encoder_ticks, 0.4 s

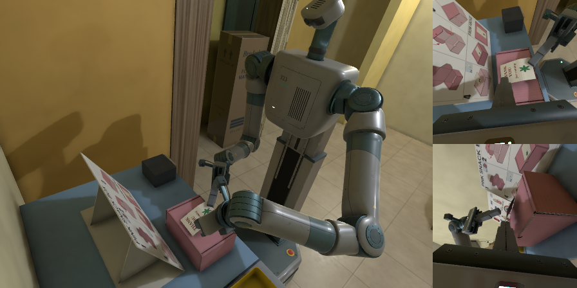R joints -10 -1 -22 117 -143 29 54, 539 59 930, 77 63 -7, -9 0 -100, 0. L joints 50 33 -45 93 -97 84 -47, 636 118 955, 0 -58 -82, -100 0 0, 0. Torso joints 786. Base. Camera 983 491 1595, -59 -60 -55, -76 63 13
1938,2037,1798,3380,425,2379,2658,0,2616,2428,1536,3103,941,3007,1516,0,786,0,0,2048

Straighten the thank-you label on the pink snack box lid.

1935,2049,1786,3356,444,2344,2640,0,2611,2382,1508,3075,905,2983,1519,0,786,0,0,2048
